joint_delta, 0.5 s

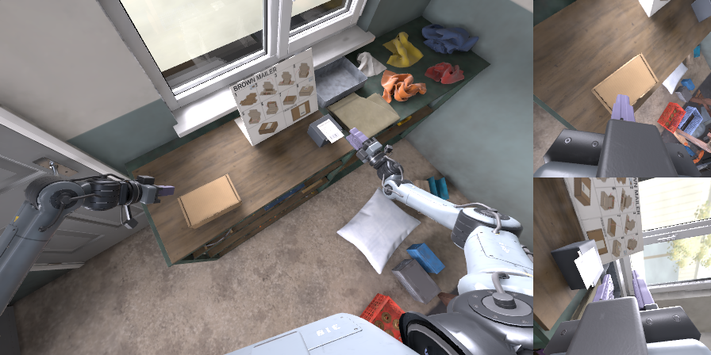R joints 17 54 -63 56 42 28 -12, 566 -497 182, 96 28 -7, 7 2 100, 36. L joints 47 57 -56 99 -65 -8 87, 505 243 253, 21 -42 -88, -57 -79 24, 0. Torso joints 648. Base. Head -17 69. Camera 214 -16 905, 35 -10 -93, -29 -96 0

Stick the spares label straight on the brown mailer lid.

R500512497518499490500500 L505502501504496502505501 T447 B500500500
